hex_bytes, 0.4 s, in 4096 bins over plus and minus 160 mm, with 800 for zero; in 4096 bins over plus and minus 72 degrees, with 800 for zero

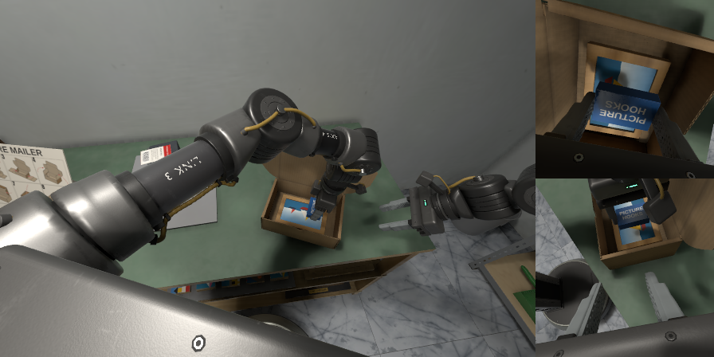R 315 533 285, -60 77 20, 31 0 95, 50. L 158 626 372, -16 99 4, -30 -1 -95, 69. Base. Head 15 52. Camera 1514, 0 79 62, 100 0 0

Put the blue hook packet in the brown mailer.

8008008008008008008B18458029C08077FB7FF76C800800800800800
